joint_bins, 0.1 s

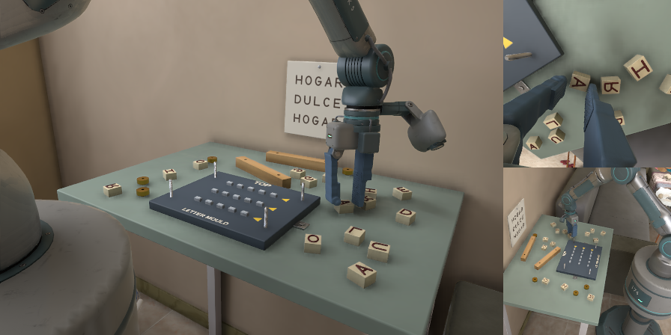R joints 68 47 90 -6 46 118, 236 -565 29, -9 1 -100, -3 -100 -1, 34. Torso joints 151. Base. Camera -348 -220 311, 92 -22 -32, -22 -97 2

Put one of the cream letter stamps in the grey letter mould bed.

128 129 128 128 127 128 98 128 128 128 128
